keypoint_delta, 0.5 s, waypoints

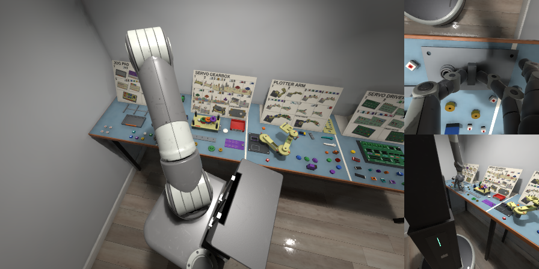R -208 844 548, -7 100 2, -98 -7 20, 15, tips 0 -20 175, 30 95 176, 0 18 178, -30 96 176. Base. Head -64 56. Camera 875, 0 83 56, 100 0 0

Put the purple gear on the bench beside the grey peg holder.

R500460500504500499495499501t500499500i500514493m500501500r500513493 B500500500
